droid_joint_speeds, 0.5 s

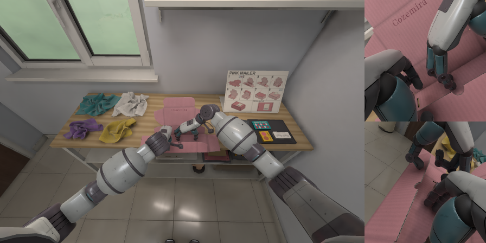R joints 45 25 -44 89 68 -73 -54, 619 -20 783, 1 0 -100, 0 100 0, 86, tips 22 5 154, 29 112 155, 6 110 154. L joints 27 31 -44 117 -3 -74 54, 583 93 806, 13 0 -99, -99 -3 -13, 29, tips 24 -24 133, 24 -93 135, 9 -54 93. Torso joints 540. Base. Head 1 50. Camera 139 1 1514, 65 1 -76, 2 -100 0

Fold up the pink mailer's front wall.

[0.00, 0.00, 0.00, 0.00, 0.00, 0.00, 0.00, 0.38, 0.001, 0.016, 0.001, 0.002, -0.013, 0.001, 0.001, -0.017, -0.004, -0.29, -0.34, 0.43, 0.00, -0.12, 0.04, -0.48, 0.76, 0.000, 0.000, 0.000, 0.000, 0.000, 0.000, 0.000, 0.000, 0.000, 0.001, 0.000, 0.000, 0.000, 0.00, 0.00]
